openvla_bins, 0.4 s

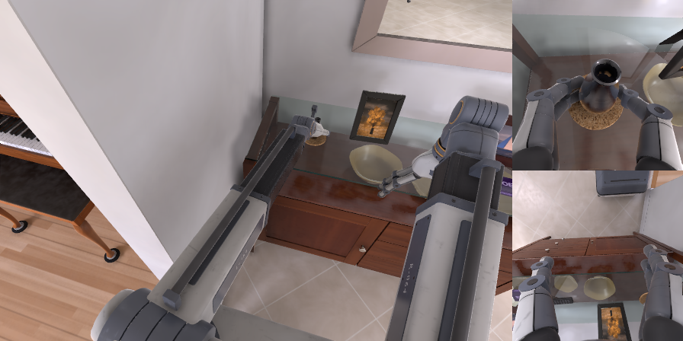R 387 62 665, 0 64 77, -96 -21 18, 126, tips 0 -75 146, 12 74 147, -12 74 147. L 237 -162 1089, 37 -9 93, 90 30 -33, 44, tips 0 33 145, 12 -26 146, -12 -29 146. Camera 1636, 0 -64 -77

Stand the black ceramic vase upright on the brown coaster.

128 128 128 128 128 128 255 128 128 128 128 128 128 128 128 128 128 129 128 128 128 128 104 128 142 130 128 118 130 128 115 130
